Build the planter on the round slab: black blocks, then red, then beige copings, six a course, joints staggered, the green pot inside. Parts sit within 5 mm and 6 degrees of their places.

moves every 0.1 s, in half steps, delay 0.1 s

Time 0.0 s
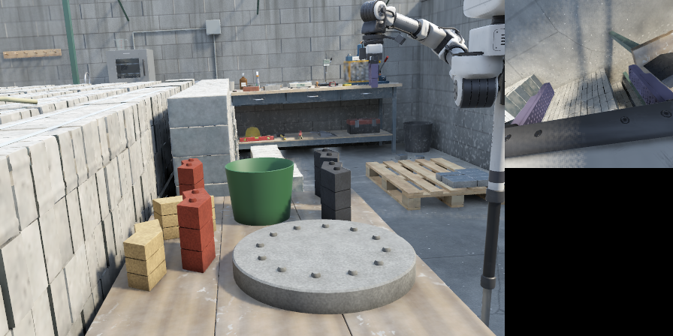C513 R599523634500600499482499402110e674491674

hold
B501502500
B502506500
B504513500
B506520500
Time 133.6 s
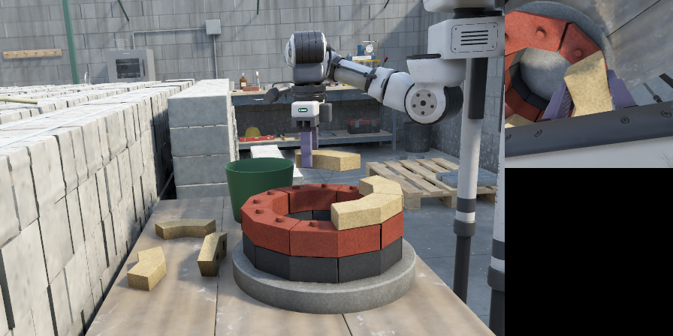C513 R532553488500600500527500596050e539499578

R521498504
hold
R500496500499500498500
hold
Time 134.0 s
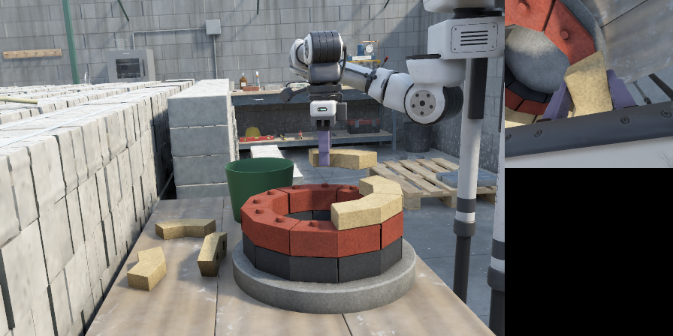C513 R536553489501600499523500597050e539500578

R499500498
R499512498
R501524497501500497500
R499532494
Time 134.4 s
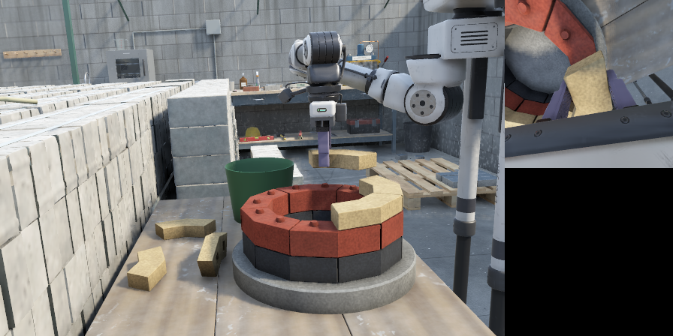C513 R536556488502600500522500597050e539501578

R497534493
R497532493
R498528496498500501522
R499522498
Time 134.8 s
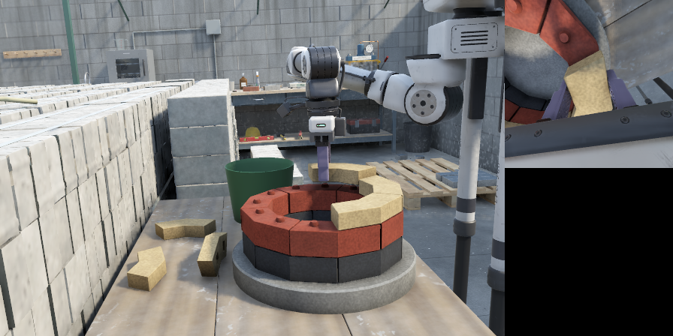C513 R535563487502600500522500597050e537504577

R500514500
hold
R500502500
hold
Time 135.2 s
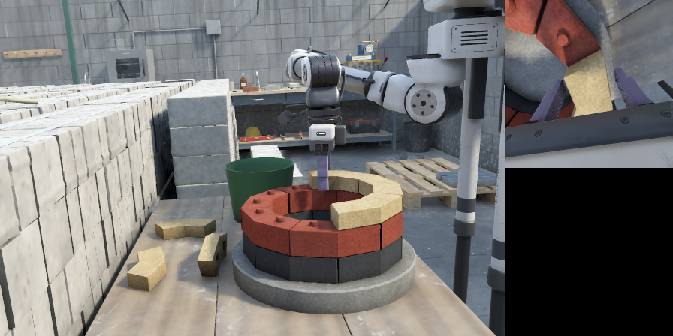C513 R535565487502600499522500597072e536504577

hold
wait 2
R500488500
R500476500
R500462500
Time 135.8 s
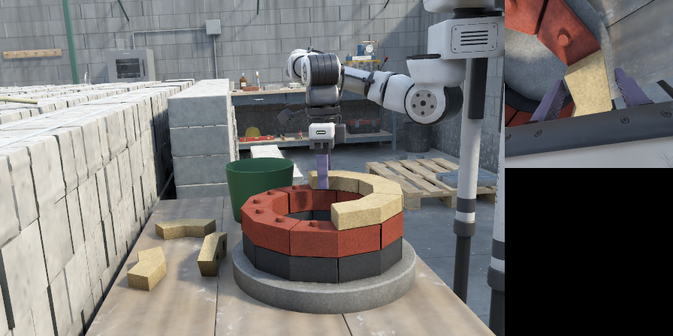C513 R535563487502600499523500597072e537503577

R500456500
R497466499502496499500
R490484498500492500500
R466496493500478500500
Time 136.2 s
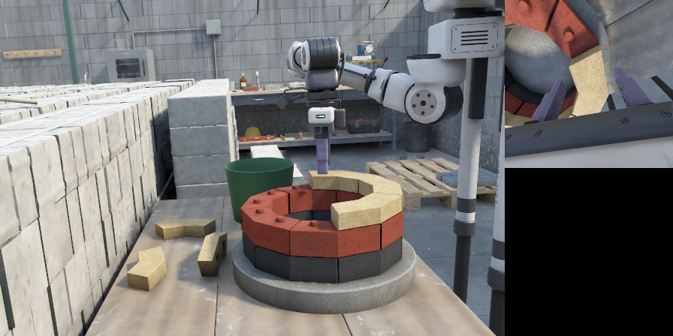C513 R535556487502600500520500598072e537501577

R438500488500460500500e477528482
R408500479500440500500e465538469
R386500473500424500500e460540458
R374502471500416500500
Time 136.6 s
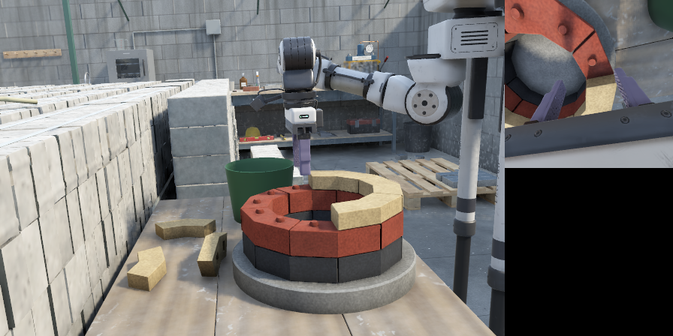C513 R517556483502600500480501598072e531507571

R370502471500414500500
R370506471499414503500
R370516471499414503500
R370536471499414503500
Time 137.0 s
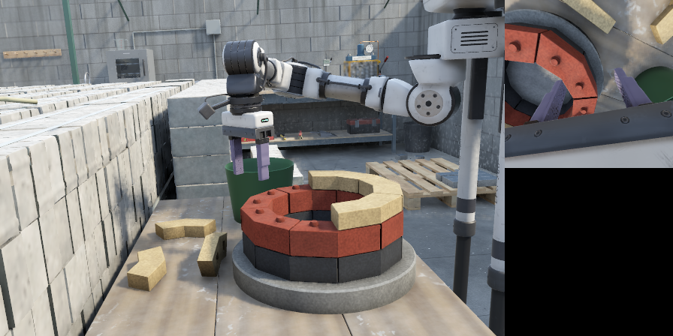C513 R490558477502600500426502568072e523513558

R368558472499414503500
R367578470499414503500
R369588469499414503500
R379588472499420503500
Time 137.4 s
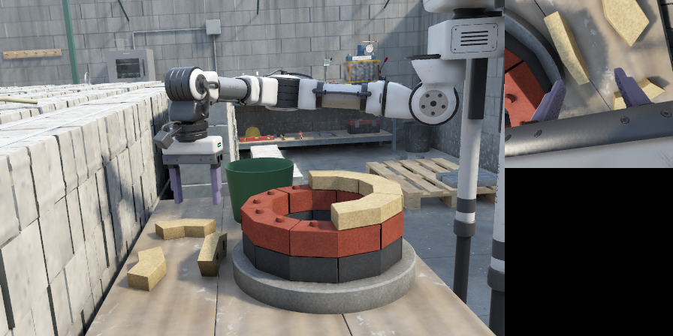C513 R462573472502600500401502512072e517521541

R392580477499428503500
R420558482499448503500
R450536489499466503500
R475516493
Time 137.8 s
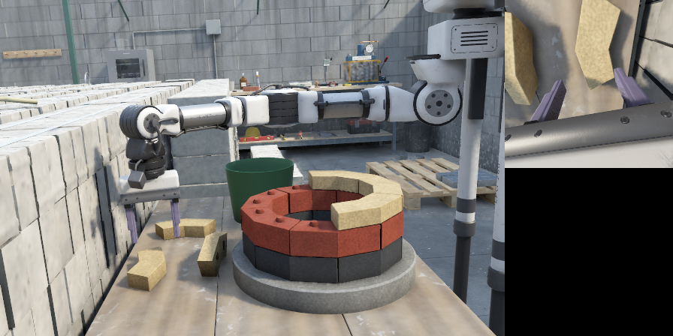C513 R445586468502600500404502473072e514527524

R490506498499496503500
hold
hold
hold
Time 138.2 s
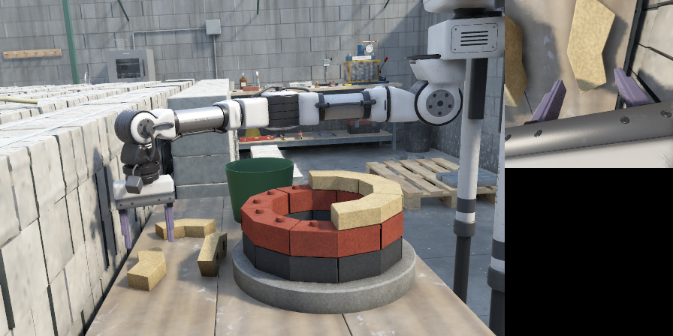C513 R444586468501600500404501471072e515527523

hold
R499518498
R499536498500498500500
R499548498
R500544500500500500465
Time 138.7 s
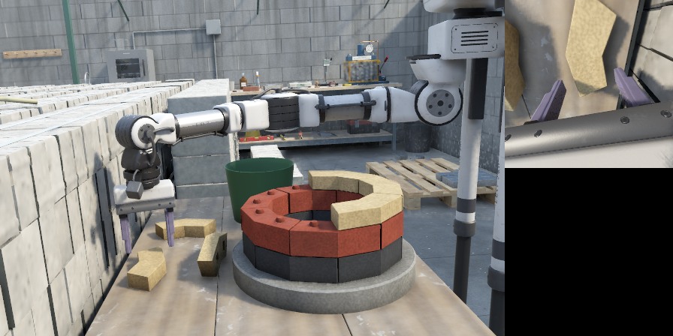C513 R444592468501600500405501470072e515530523

R500536500
R500524500
R500512500
hold
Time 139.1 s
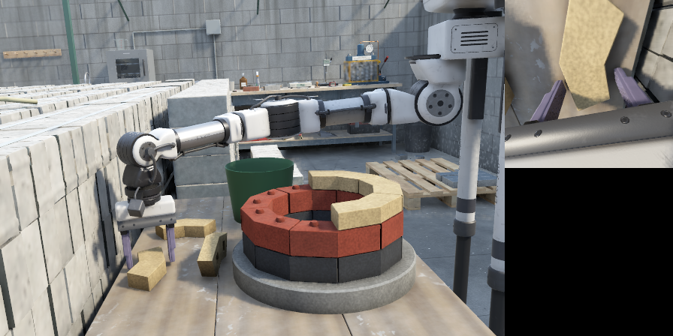C513 R444598468501600500404501470064e515533522

hold
hold
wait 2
R500488500
R502472499
